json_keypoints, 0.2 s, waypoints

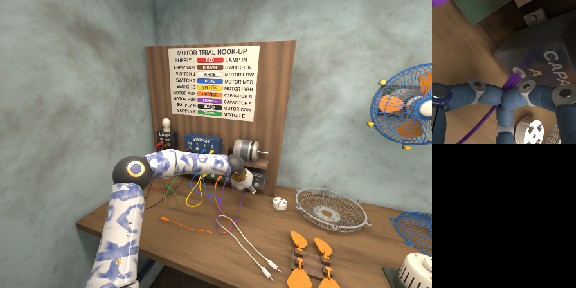R 706 -101 80, 71 -7 -71, 28 -89 36, 0, tips 0 -9 133, 4 3 130, -8 6 134. Base. Camera -62 -250 547, 88 35 -33, 37 -93 2
{"arm": {"points": [621.7, -93.1, 164.6, 703.5, -92.0, 76.2, 709.2, -110.0, 83.6], "thumb": [0.0, -9.2, 132.9], "index": [4.3, 2.8, 129.7], "middle": [-7.9, 6.2, 133.6]}, "base": [0.0, 0.0, 0.000]}

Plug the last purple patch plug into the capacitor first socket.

{"arm": {"points": [623.1, -92.3, 159.3, 707.4, -82.9, 72.1, 717.9, -118.4, 87.6], "thumb": [0.0, 12.6, 113.4], "index": [-17.6, -10.0, 105.3], "middle": [19.2, -10.9, 102.1]}, "base": [0.0, -0.1, 0.000]}
